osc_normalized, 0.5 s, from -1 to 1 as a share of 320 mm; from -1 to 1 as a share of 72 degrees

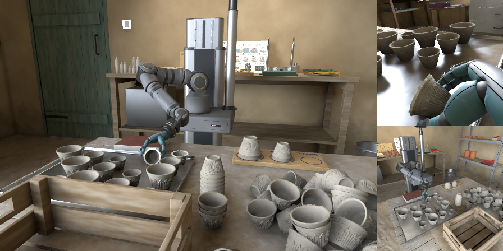R 522 -76 28, 74 20 -65, 25 -97 0, 55, tips 13 5 105, 18 73 105, 3 73 105. Base. Camera 1384 247 379, -95 -21 -25, -22 98 0

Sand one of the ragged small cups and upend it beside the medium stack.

[0.000, 0.000, 0.000, 0.000, 0.000, 0.000, 0.01, 0.000, 0.025, 0.000, 0.000, -0.027, 0.000, 0.000, -0.029, 0.000, 0.000, 0.000, 0.000]
